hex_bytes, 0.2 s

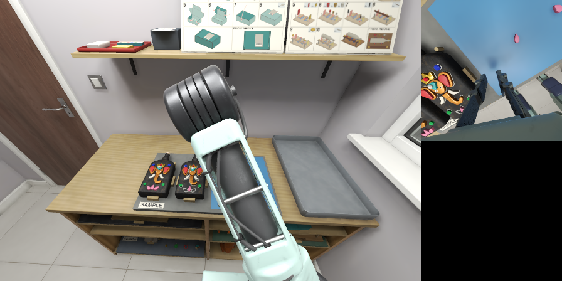R 46 633 463, 0 100 -1, 92 0 -39, 28. Base. Camera 734, 0 64 77, 100 0 0

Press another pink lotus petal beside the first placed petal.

9679B9883817800991CC0800800800
